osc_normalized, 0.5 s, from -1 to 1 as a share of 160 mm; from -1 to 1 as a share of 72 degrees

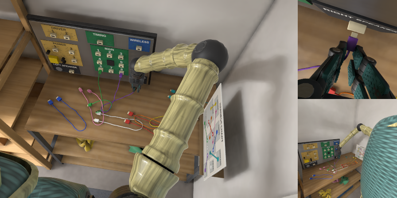R 766 -382 845, 10 -3 -99, -33 -94 -1, 15. Camera 33 -214 1954, 49 -17 -85, -21 -98 8

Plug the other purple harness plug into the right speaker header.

[0.020, -0.006, -0.006, 0.000, -0.002, 0.001, 0.87]
